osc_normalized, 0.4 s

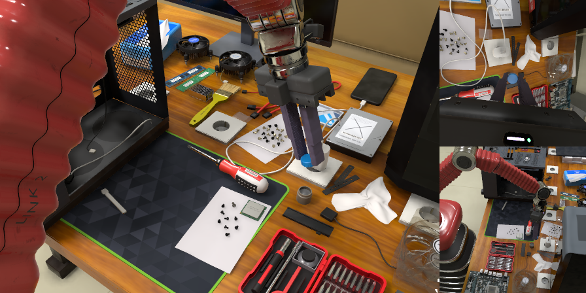R 647 -14 97, 2 -34 -94, -27 -91 32, 29. Camera 94 -209 600, 62 44 -65, 57 -82 -1

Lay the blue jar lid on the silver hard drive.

[0.174, -0.025, 0.161, 0.141, -0.161, -0.387, 0.99]
